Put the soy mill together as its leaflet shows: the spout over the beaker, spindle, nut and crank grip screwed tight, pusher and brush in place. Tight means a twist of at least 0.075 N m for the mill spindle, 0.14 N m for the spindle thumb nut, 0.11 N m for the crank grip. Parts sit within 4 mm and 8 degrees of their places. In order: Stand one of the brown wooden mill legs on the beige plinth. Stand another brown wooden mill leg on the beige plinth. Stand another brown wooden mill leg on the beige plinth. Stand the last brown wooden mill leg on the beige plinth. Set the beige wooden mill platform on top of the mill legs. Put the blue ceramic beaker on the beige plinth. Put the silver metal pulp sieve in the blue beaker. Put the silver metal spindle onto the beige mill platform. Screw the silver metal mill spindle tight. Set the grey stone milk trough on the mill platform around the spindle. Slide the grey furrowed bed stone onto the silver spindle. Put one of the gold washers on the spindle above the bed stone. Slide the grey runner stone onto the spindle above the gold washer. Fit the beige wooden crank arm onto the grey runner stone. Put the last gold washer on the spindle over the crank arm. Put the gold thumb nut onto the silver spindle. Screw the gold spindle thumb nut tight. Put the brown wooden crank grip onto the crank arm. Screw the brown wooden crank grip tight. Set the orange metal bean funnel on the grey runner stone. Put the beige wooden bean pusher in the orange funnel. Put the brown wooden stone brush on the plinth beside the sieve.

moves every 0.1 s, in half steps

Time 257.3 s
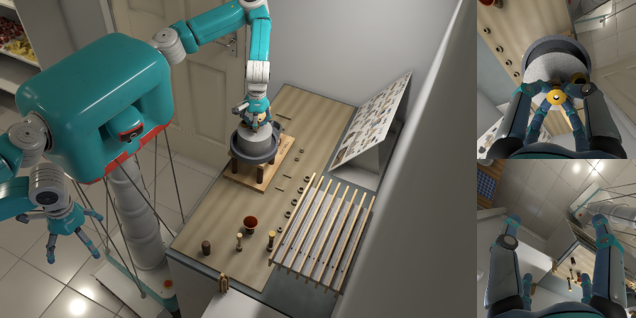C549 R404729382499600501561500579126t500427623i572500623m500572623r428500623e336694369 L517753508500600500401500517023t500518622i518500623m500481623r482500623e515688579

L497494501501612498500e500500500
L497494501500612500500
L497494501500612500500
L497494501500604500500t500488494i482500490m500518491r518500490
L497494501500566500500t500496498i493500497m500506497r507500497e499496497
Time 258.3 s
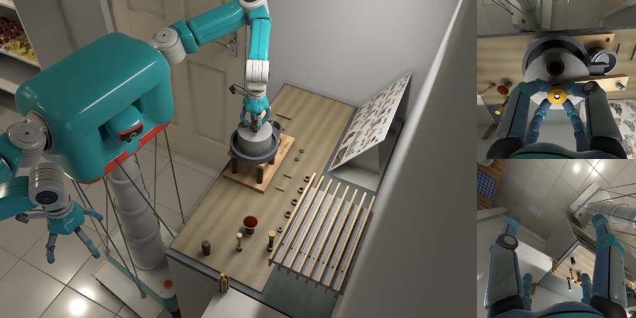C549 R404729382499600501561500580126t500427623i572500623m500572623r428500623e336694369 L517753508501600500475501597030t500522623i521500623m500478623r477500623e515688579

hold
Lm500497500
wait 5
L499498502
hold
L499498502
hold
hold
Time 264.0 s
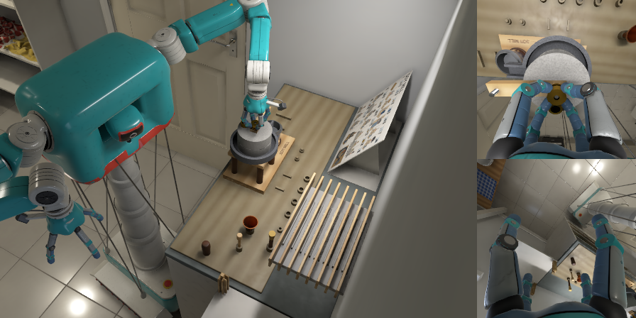C549 R404729382499600501561500580126t500427623i572500623m500572623r428500623e336694369 L517754508500600500526500403023t500518623i518500623m500482623r481500623e514685578

L499498502502612501500
L497498501502610501500t500487493i482500490m500519490r520500490
L499498502500610500500t500488494i483500491m500518491r519500491
L498498503500612500500t500489495i484500492m499517492r517500492
L496498502501612498500e500500500
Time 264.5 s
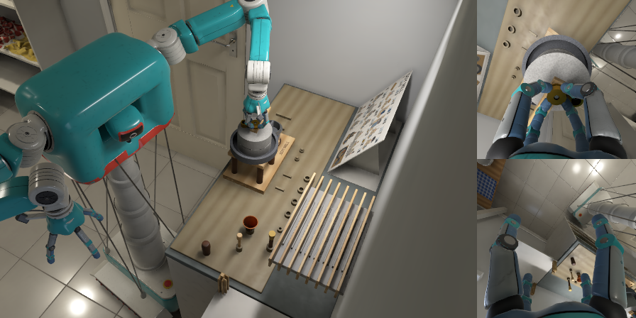C549 R404729382499600501561500580126t500427623i572500623m500572623r428500623e336694369 L517754508500600500429500430023t500518623i518500623m500482623r481500623e515687579

L497498501501612498500t500487494i481500490m499519490r520500490
L499498502500612500500t500486492i479500488m499521488r522500488
L499498502502612501500t500488494i482500490m499519490r520500490
L499498502502612501500t500489495i484500492m499517492r517500492e501500498
L499498502500612500500
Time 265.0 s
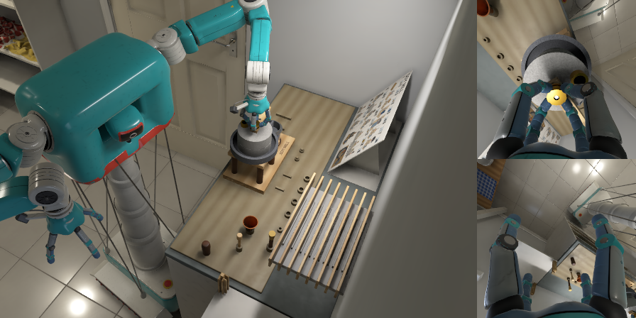C549 R404728382499600501561500580126t500427623i572500623m500572623r428500623e336694369 L517754508500600501404500529023t500518623i517500623m500482623r481500623e515687578

L499498502500610500500
L498498503501610498500
L499498502501612498500
L499498502500604500500t500492496i488500494m500513494r513500494e499500502
L499496502500564500500t500497499i496500498m500505498r505500498
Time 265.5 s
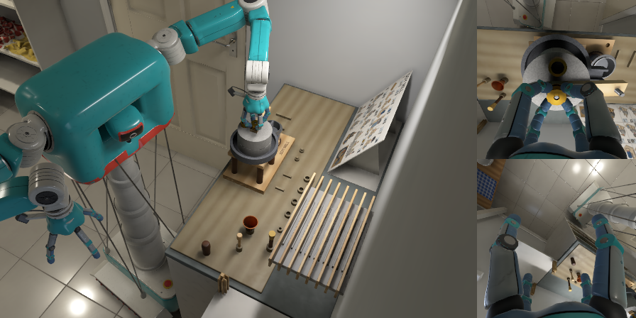C549 R404729382499600501561500580126t500427623i572500623m500572623r428500623e336694369 L517754508501600500471501596024t500518623i518500623m500481623r481500623e515689579

L499496502500522500500t500501500i501500500m500499500r499500500
Lt500502500i502500500m500498500r498500500
L497498501500500500500t500503500i503500500m500497500r497500500
Lt500504500i504500500m500496500r496500500
Lt500506500i506500500m500494500r495500500
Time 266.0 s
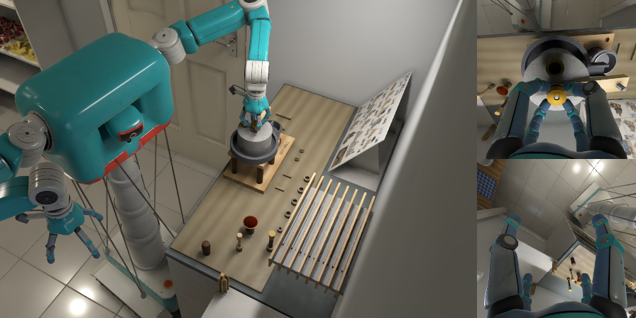C549 R404729382499600501561500580126t500427623i572500623m500572623r428500623e336694369 L517754508501600500475500597032t500522623i522500623m500477623r477500623e515688579

hold
Li504500500m500497500
hold
Lr499500500
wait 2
L500496500500452500500
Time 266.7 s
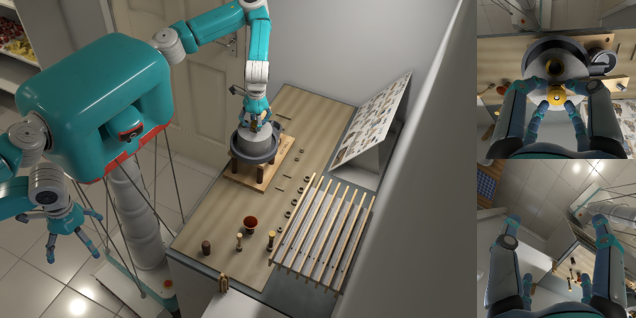C549 R404729382499600501561500580126t500427623i572500623m500572623r428500623e336694369 L517754508501600500470500595040t500526623i527500623m500473623r473500623e515688579

L500496500500404500500
L500498500500390500500
L500498500498388499500e498492499
L499498502498386499500
L499496502497388501500
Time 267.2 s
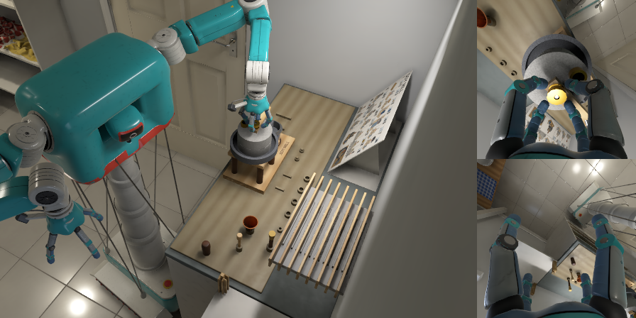C549 R404729382499600501561500580126t500427623i572500623m500572623r428500623e336694369 L517754507501600500402501521040t500526623i527500623m500473623r473500623e515687578

L499498502499388502500
L500498500500386500500e499492497
L500498500500386500500
L500496500498388499500
L501498503498388499500
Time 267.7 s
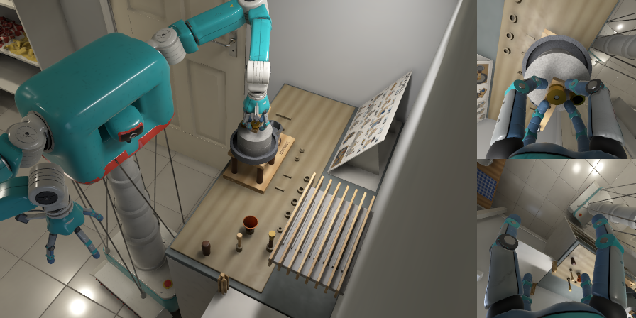C549 R404729382499600501561500580126t500427623i572500623m500572623r428500623e336694369 L517754507500600500435500424040t500526623i527500623m500473623r473500623e515686578

L501498503498388499500e497492501
L499498502500388500500
L499496502500388500500
L499496502498386499500
L499498502498386499500e497492501
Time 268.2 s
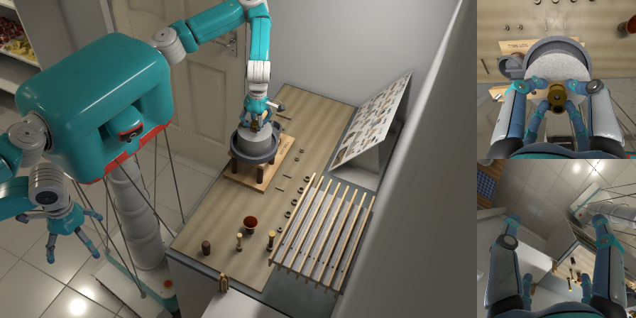C549 R404729382499600501561500580126t500427623i572500623m500572623r428500623e336694369 L518754508501600500536500407040t500526623i527500623m500473623r473500623e514685578

L499498502498388499500
L497496501500388500500
L498498503499386502500
L499498502497386501500e497492501
L498498503500388500500
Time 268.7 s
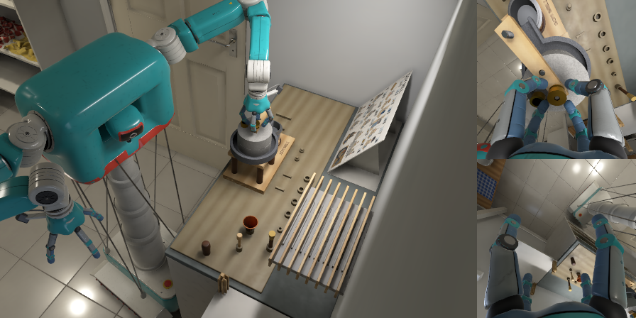C549 R404728382499600501561500580126t500427623i572500623m500572623r428500623e336694369 L518754508501600499599499488040t500526623i527500623m500473623r473500623e514684579

L497496501500388500500
L497498501500388500500
L497498501498388499500t500497500i496500500m500504500r505500500e498492496
L497498501498388499500t500496500m500505500
L498496499500394500500t500496500i495500500m500505500r506500500
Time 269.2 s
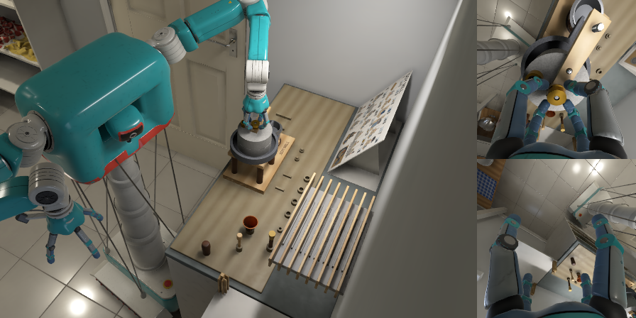C549 R404729382499600501561500580126t500427623i572500623m500572623r428500623e336694369 L517754508501600500559499581034t500523623i524500623m500477623r477500623e513682578

L500498500500434500500t500496500i495500500m500505500r506500500
Lt500496500i495500500m500505500r506500500
L499498502500496500500t500496500i495500500m500505500r506500500
Lt500496500i498500500m500501500r500500499
Lt500498499i495500498m500506498r507500497
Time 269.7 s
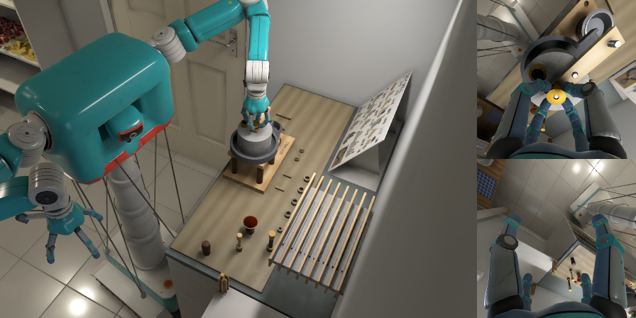C549 R404729382499600501561500580126t500427623i572500623m500572623r428500623e336694369 L517754508501600500542499591027t500519623i520500624m500479624r480500624e513682578

Lt500492496i486500493m500515493r517500492
L499498502500508500500t500486492i478500488m500524487r525500487
L498498503500550500500t500484491i476500486m500525485r526500485
L498498503500594500500t500490495i484500492m500518491r519500491e499500502
L499498502500612500500t500490495i483500491r520500490
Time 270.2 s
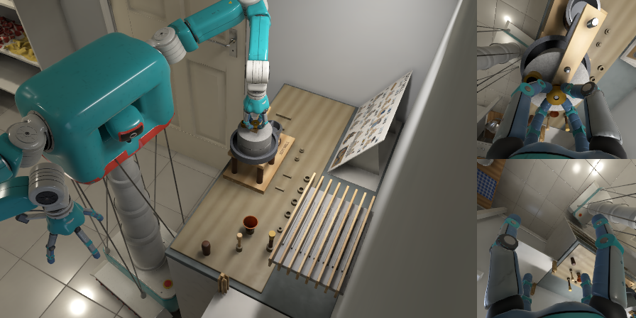C549 R404729382499600501561500580126t500427623i572500623m500572623r428500623e336694369 L517754508501600499579500561023t500518622i518500622m500481623r482500623e513682578

L497498501502616501500t500488494i481500490m500521489r522500488
L499500502502616501500t500489495i483500492m500518491r520500490
L499500502500616500500
L496500502501616498500t500488494i481500490m500520489r522500488e500502500
L496500502501616498500t500486493i478500488m500523487r524500486
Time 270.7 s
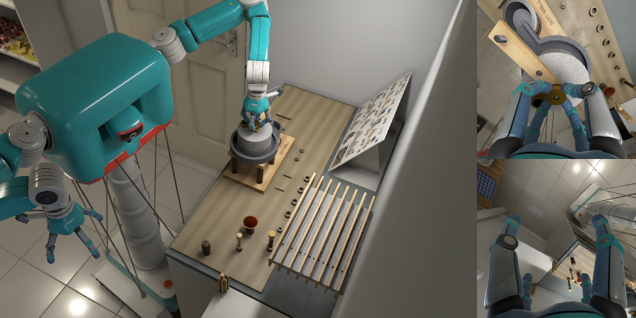C549 R404729382499600501561500580126t500427623i572500623m500572623r428500623e336694369 L517754508501600499590499457023t500518622i518500623m500482623r482500623e514684578

L497500501502616501500t500485492i477500487r525500485
L499500502502616501500
L498500503500616500500m500523487r524500486e500502500
L497500501500616500500
L497500501501618498500
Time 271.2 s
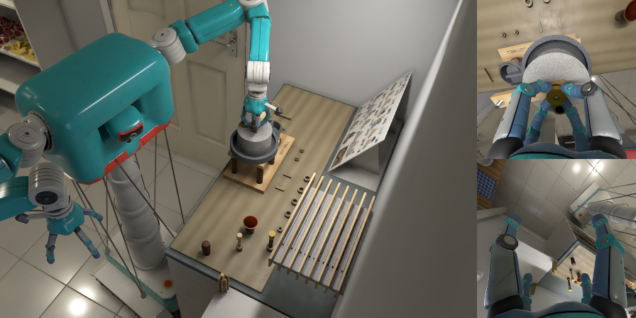C549 R404729382499600501561500580126t500427623i572500623m500572623r428500623e336694369 L517754507500600500502500400023t500518622i518500623m500482623r482500623e514685578

L498500503500618500500
L498500503502616501500e502502501
L499500502503616499500
L497500501500616500500
L498498503500616500500
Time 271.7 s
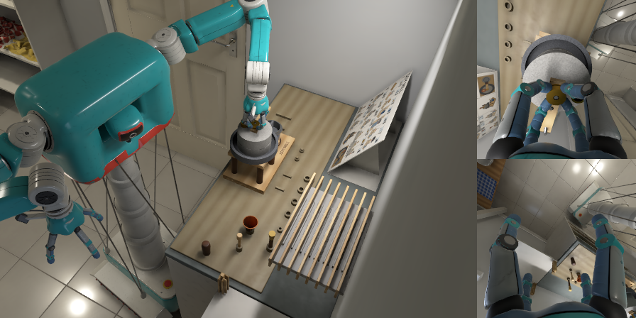C549 R404729382499600501561500580126t500427623i572500623m500572623r428500623e336694369 L517754508500600500411500454023t500518622i518500623m500482623r482500623e515687578

L498500503500616500500e499502497
L497500501500614500500
L497498501500598500500
L499500502500580500500
L499500502500564500500
